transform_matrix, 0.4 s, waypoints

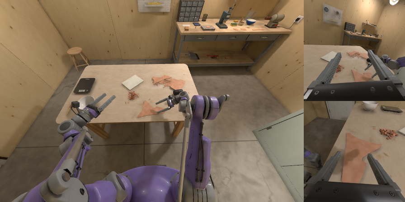R 503 -67 56, -8 86 -51, 100 9 0, 80. L 410 240 344, 85 -52 -7, -47 -82 34, 80. Camera 30 -2 813, 59 -2 -81, -3 -100 0
right matrix: -0.043 0.996 -0.080 0.503 0.509 0.091 0.856 -0.067 0.859 -0.003 -0.511 0.056; gripper: 0.080
left matrix: 0.232 -0.468 0.853 0.410 0.258 -0.815 -0.518 0.240 0.938 0.340 -0.068 0.344; gripper: 0.080

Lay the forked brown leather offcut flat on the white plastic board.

right matrix: -0.043 0.996 -0.077 0.499 0.510 0.088 0.856 -0.051 0.859 -0.002 -0.511 0.012
left matrix: 0.232 -0.468 0.852 0.411 0.258 -0.815 -0.518 0.240 0.938 0.340 -0.068 0.344
